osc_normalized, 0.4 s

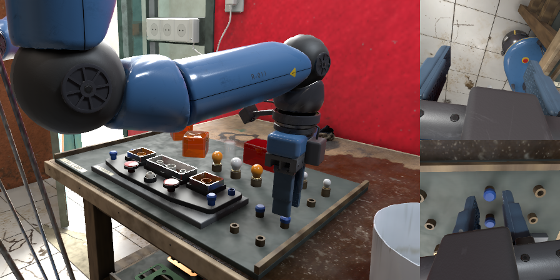R 364 -297 54, 0 0 -100, -100 -9 0, 31. L 406 444 145, 0 0 -100, 0 -100 0, 94. Base. Camera -122 -510 320, 76 58 -30, 61 -79 3

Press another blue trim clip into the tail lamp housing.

[0.000, 0.001, -0.027, 0.000, 0.000, 0.000, 0.34, 0.000, 0.000, 0.000, 0.000, 0.000, 0.000, -1.00, 0.000, 0.000, 0.000]
